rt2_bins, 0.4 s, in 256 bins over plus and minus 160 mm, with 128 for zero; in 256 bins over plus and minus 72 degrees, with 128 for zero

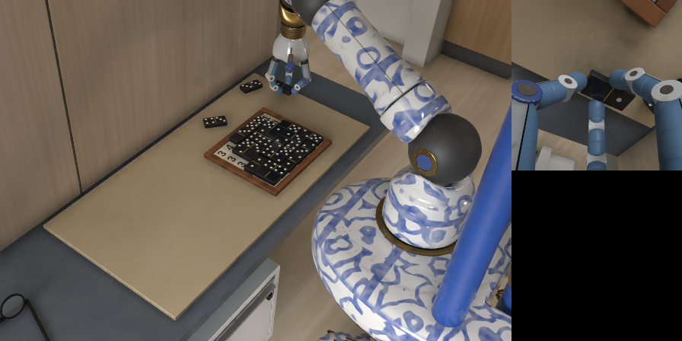R 550 -314 50, -1 0 -100, 100 3 -1, 26, tips 0 -20 146, 20 11 146, -18 10 146. Base. Camera -147 835 995, 41 -61 -68, -80 -60 5

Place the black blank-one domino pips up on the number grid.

0 108 184 139 140 140 125 234 128 128 128 128 128 128 128 128 128 128 128 128
